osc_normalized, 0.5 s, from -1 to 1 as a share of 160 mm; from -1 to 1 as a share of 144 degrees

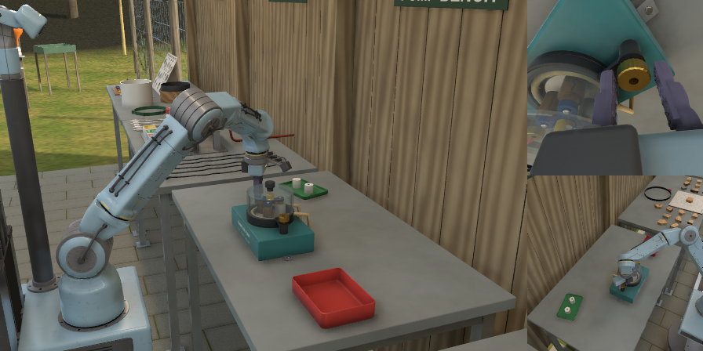R 551 203 114, 0 0 -100, 48 88 0, 35. Base. Camera 91 -1230 671, 30 90 -32, 95 -32 -1

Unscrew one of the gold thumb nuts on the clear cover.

[-0.048, 0.079, 0.003, -0.001, -0.001, -0.379, 0.03, 0.000, 0.000, 0.000]
